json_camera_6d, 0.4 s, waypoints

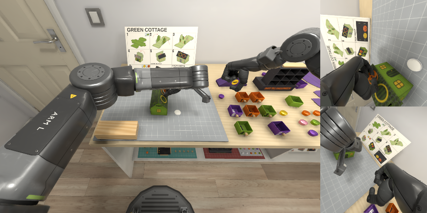R 268 -82 494, -12 70 71, -49 -66 57, 0, tips 17 24 106, 20 35 72, 6 43 75, -10 40 67, -21 39 60. L 20 -65 595, -70 43 57, -24 61 -76, 1, tips 17 -34 106, 19 -56 106, 7 -44 69, -10 -40 61, -21 -40 56. Base. Head 0 45. Camera 493, 0 -65 -76
{"right": {"position": [0.268, -0.082, 0.494], "rotation": [-0.861, 0.280, -0.425, -0.494, -0.659, 0.567], "gripper": 0.000, "thumb": [0.017, 0.024, 0.106], "index": [0.020, 0.035, 0.072], "middle": [0.006, 0.043, 0.075], "ring": [-0.010, 0.040, 0.067], "little": [-0.021, 0.039, 0.060]}, "left": {"position": [0.020, -0.065, 0.595], "rotation": [0.670, 0.667, 0.326, -0.237, 0.609, -0.757], "gripper": 0.001, "thumb": [0.017, -0.034, 0.106], "index": [0.019, -0.056, 0.106], "middle": [0.007, -0.044, 0.069], "ring": [-0.010, -0.040, 0.061], "little": [-0.021, -0.040, 0.056]}, "base": [0.000, 0.000, 0.000], "head": [-0.001, 0.787]}

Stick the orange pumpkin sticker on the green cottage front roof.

{"right": {"position": [0.268, -0.082, 0.494], "rotation": [-0.860, 0.284, -0.424, -0.497, -0.658, 0.566], "gripper": 0.001, "thumb": [0.017, 0.024, 0.107], "index": [0.020, 0.035, 0.072], "middle": [0.006, 0.043, 0.075], "ring": [-0.010, 0.041, 0.066], "little": [-0.021, 0.038, 0.059]}, "left": {"position": [0.027, -0.072, 0.586], "rotation": [0.669, 0.670, 0.322, -0.244, 0.607, -0.756], "gripper": 0.020, "thumb": [0.017, -0.021, 0.107], "index": [0.017, -0.073, 0.108], "middle": [0.007, -0.044, 0.072], "ring": [-0.010, -0.040, 0.064], "little": [-0.020, -0.040, 0.056]}, "base": [0.000, 0.000, 0.000], "head": [0.001, 0.786]}
